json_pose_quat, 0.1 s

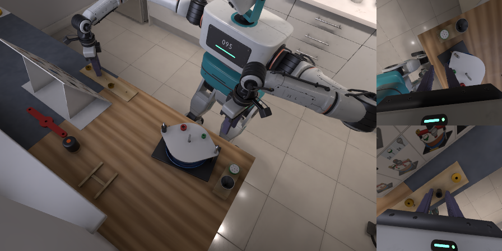R 464 -517 833, 0 0 -100, -56 -83 0, 40. L 350 209 997, 0 0 -100, 100 -8 0, 34. Base. Camera 792 345 1647, -44 -32 -84, -69 72 8
{"right": {"position": [0.464, -0.517, 0.833], "rotation": [0.001, -0.957, 0.291, 0.001], "gripper": 0.040}, "left": {"position": [0.350, 0.209, 0.997], "rotation": [0.000, -0.734, -0.679, 0.002], "gripper": 0.034}, "base": [0.000, 0.000, 0.000]}

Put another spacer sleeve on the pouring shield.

{"right": {"rotation": [-0.002, -0.957, 0.291, 0.003], "gripper": 0.000}, "left": {"rotation": [0.001, -0.734, -0.679, 0.002]}}
